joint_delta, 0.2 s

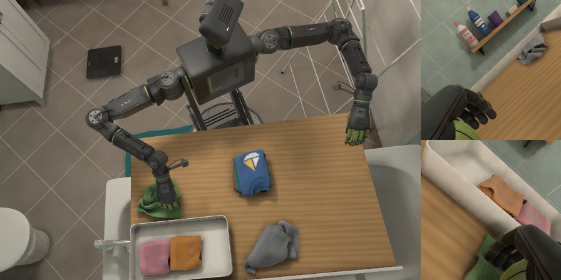R joints 100 93 -112 126 47 -59 64, 410 -409 874, 5 -2 -100, 96 -29 5, 36, tips 15 22 125, 21 73 125, 4 73 126, -13 73 122, -28 75 109. L joints 51 77 -43 100 106 -45 -26, 519 335 984, 30 -23 -93, -74 56 -37, 46, tips 15 -16 124, 21 -77 125, 4 -77 125, -13 -77 122, -28 -79 110. Torso joints 360. Base. Camera 805 -252 2248, -38 6 -92, 41 90 -11

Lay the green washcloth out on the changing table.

R497496498495497504503491t500504500i500495500m500495500r500494500l500495500 L500500500500500500500501t500501500i500499500m500499500r500499500l500500500 B500500500
